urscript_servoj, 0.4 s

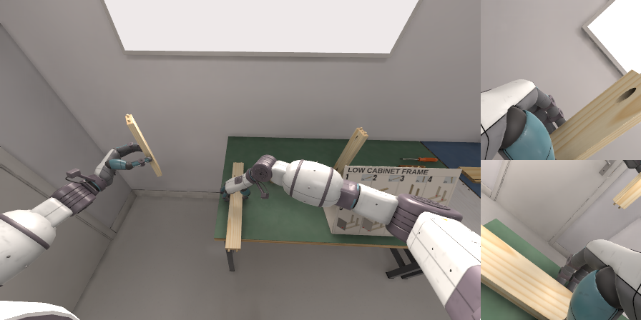R joints 59 34 -77 100 69 -50 -34, 566 38 825, 12 -1 -99, 1 100 -1, 54, tips 22 22 153, 34 96 154, 9 96 154. L joints -12 63 3 112 11 3 132, 607 406 1060, 53 -83 -15, -84 -54 -1, 54, tips 21 -20 153, 33 -94 155, 9 -95 155. Torso joints 557. Base. Head 2 46. Camera 124 3 1539, 69 3 -72, 4 -100 0
servoj([1.0367, 0.6018, -1.3487, 1.7445, 1.2106, -0.8650, -0.5883]) # right
rq_move(140) # right
set_thumb([0.022, 0.022, 0.153]) # right
set_index([0.034, 0.096, 0.154]) # right
set_middle([0.009, 0.096, 0.154]) # right
servoj([-0.2072, 1.0951, 0.0459, 1.9495, 0.1888, 0.0466, 2.2953]) # left
rq_move(140) # left
set_thumb([0.021, -0.020, 0.153]) # left
set_index([0.033, -0.094, 0.155]) # left
set_middle([0.009, -0.095, 0.155]) # left
set_torso([0.557])
set_base([0.000, 0.000, 0.0000])
set_head([0.0365, 0.8016])

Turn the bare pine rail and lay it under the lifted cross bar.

servoj([1.0327, 0.6007, -1.3499, 1.7411, 1.2088, -0.8617, -0.5913]) # right
rq_move(171) # right
set_thumb([0.023, 0.046, 0.148]) # right
set_index([0.033, 0.084, 0.153]) # right
set_middle([0.009, 0.086, 0.152]) # right
rq_move(172) # left
set_thumb([0.025, -0.051, 0.146]) # left
set_index([0.032, -0.079, 0.152]) # left
set_middle([0.009, -0.080, 0.151]) # left
set_base([0.000, 0.000, 0.0002])
